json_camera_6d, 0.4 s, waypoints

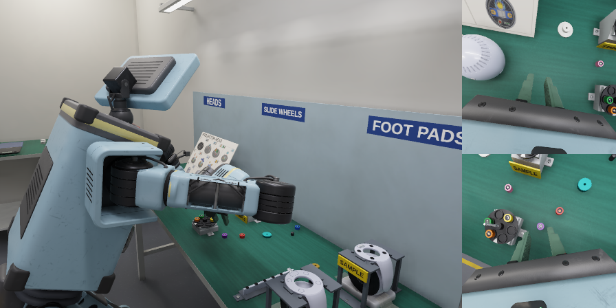R -36 242 1082, 22 75 63, 89 12 -45, 34. L -199 153 1374, 44 79 42, 43 22 -88, 23. Base. Camera 578, 1 -97 -24
{"right": {"position": [-0.036, 0.242, 1.082], "rotation": [0.408, -0.655, 0.636, 0.887, 0.119, -0.447], "gripper": 0.034}, "left": {"position": [-0.199, 0.153, 1.374], "rotation": [0.786, -0.569, 0.242, 0.429, 0.222, -0.875], "gripper": 0.023}, "base": [0.000, 0.000, 0.000]}

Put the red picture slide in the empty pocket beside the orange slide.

{"right": {"position": [0.043, 0.263, 1.100], "rotation": [0.305, -0.635, 0.710, 0.940, 0.082, -0.330], "gripper": 0.034}, "left": {"position": [-0.199, 0.153, 1.374], "rotation": [0.787, -0.568, 0.242, 0.430, 0.223, -0.875], "gripper": 0.023}, "base": [0.000, 0.000, 0.000]}
